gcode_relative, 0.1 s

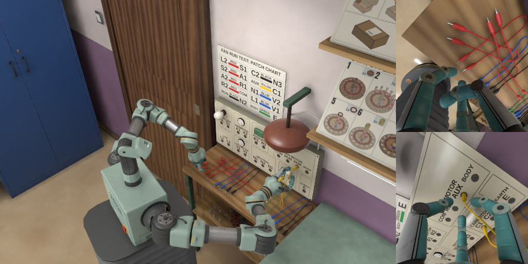R 705 -151 224, 98 21 2, 2 1 -100, 39, tips 0 -28 147, 24 14 147, -24 14 147. L 472 250 79, 26 -1 -97, 97 0 26, 29, tips 0 -29 102, 17 -10 147, -17 -10 146. Base. Camera -242 -1092 1551, 36 69 -63, 86 -51 -7

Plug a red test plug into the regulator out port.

T1 G91 G1 X-25.7 Y4.6 Z2.1 A1.1 B-2.1 C3.6 S40.1
T2 G91 G1 X0.7 Y0.0 Z-1.3 A0.1 B-0.2 C0.1 S28.3
